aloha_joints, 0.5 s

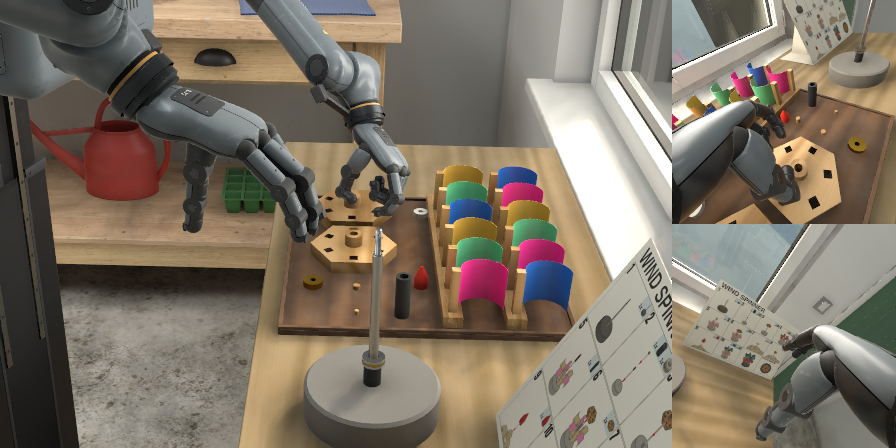R joints 53 124 -59 134 -108 29 -131, 465 -294 379, 22 1 -98, 97 6 22, 96, tips 17 -13 122, 29 106 123, 6 107 125, -18 107 121. L joints -23 73 -20 118 77 -25 6, 374 305 84, -15 -40 -91, -97 25 5, 24, tips 17 -19 107, 26 -74 109, 6 -44 75, -13 -40 67. Torso joints 780. Base. Camera 828 -1047 812, -31 83 -47, 93 36 2
[-0.406, 1.270, -0.342, 2.068, 1.351, -0.437, 0.107, 0.25, 0.017, -0.019, 0.107, 0.026, -0.074, 0.109, 0.006, -0.044, 0.075, -0.013, -0.040, 0.067, 0.924, 2.157, -1.027, 2.344, -1.882, 0.514, -2.293, 1.00, 0.017, -0.013, 0.122, 0.029, 0.106, 0.123, 0.006, 0.107, 0.125, -0.018, 0.107, 0.121, 0.780, 0.000, 0.000, 0.000]

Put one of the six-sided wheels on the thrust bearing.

[-0.429, 1.301, -0.317, 2.044, 1.474, -0.428, 0.003, 0.25, 0.018, -0.018, 0.108, 0.027, -0.074, 0.109, 0.006, -0.044, 0.074, -0.013, -0.040, 0.066, 0.925, 2.157, -1.027, 2.344, -1.882, 0.516, -2.292, 1.00, 0.017, -0.013, 0.122, 0.029, 0.106, 0.124, 0.006, 0.107, 0.125, -0.018, 0.107, 0.121, 0.780, 0.000, 0.000, 0.000]
